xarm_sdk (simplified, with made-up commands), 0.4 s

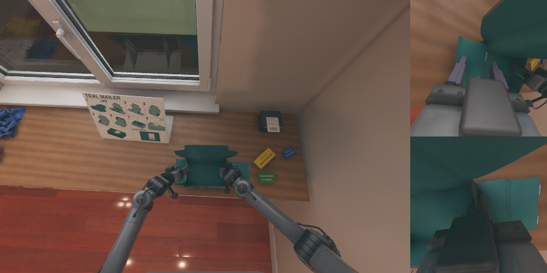R 398 -120 759, 38 1 -92, 2 -100 0, 6. L 383 125 821, 51 -38 -77, 0 -90 44, 55. Base. Head 0 69. Camera 216 1 1721, 36 0 -93, 0 -100 0
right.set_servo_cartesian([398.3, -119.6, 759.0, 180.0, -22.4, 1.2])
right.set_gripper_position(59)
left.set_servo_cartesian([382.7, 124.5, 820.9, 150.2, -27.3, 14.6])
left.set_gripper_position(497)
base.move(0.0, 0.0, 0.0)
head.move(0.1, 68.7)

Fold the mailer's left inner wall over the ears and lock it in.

right.set_servo_cartesian([397.4, -118.8, 753.8, 180.0, -22.9, 1.7])
right.set_gripper_position(5)
left.set_servo_cartesian([384.6, 100.5, 812.3, 166.1, -34.4, 7.5])
left.set_gripper_position(491)
base.move(0.1, 0.0, 0.0)
head.move(0.2, 68.7)
